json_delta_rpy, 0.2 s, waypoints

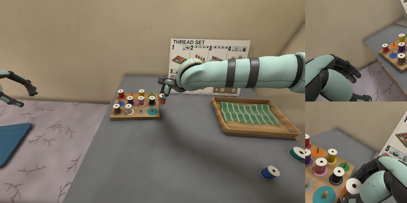R 612 -42 117, -2 36 -93, 100 -4 -4, 23, tips 13 21 104, 18 56 105, 3 57 105. L 477 367 231, 0 -33 -94, -100 -3 1, 36, tips 13 -15 104, 18 -64 105, 3 -64 105. Base. Head 0 28. Camera 224 1 455, 73 0 -69, 0 -100 0

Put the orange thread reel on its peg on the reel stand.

{"right": {"position": {"x": 20.0, "y": 40.0, "z": 0.0}, "rotation": {"roll": -0.1, "pitch": -0.5, "yaw": -0.6}, "grip": 0.11, "thumb": {"thumb_x": 1.0, "thumb_y": 13.4, "thumb_z": -3.5}, "index": {"index_x": -0.5, "index_y": -10.2, "index_z": -2.8}, "middle": {"middle_x": 0.3, "middle_y": -5.1, "middle_z": -1.7}}, "left": {"position": {"x": -0.1, "y": -0.5, "z": 0.1}, "rotation": {"roll": 0.2, "pitch": 0.0, "yaw": 0.1}, "grip": 0.46, "thumb": {"thumb_x": 0.1, "thumb_y": -0.7, "thumb_z": 0.0}, "middle": {"middle_x": 0.1, "middle_y": -0.7, "middle_z": 0.2}}, "base": {"forward": 0.1, "left": -0.1, "turn_left": 0.0}, "head": {"pan": 0.0, "tilt": 0.5}}
